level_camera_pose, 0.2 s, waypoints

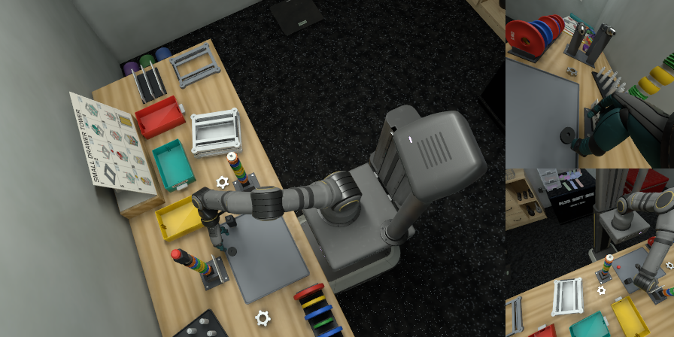R -325 1418 297, 20 98 -2, -10 0 -99, 28, tips 13 11 104, 12 68 106, 6 36 62. Base. Camera 2268, -15 92 37, 99 16 0
R419855324520598498490500401028t500500500i500500500m500500500 B500500500

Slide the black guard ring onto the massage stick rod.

R418867321521598500498500400029
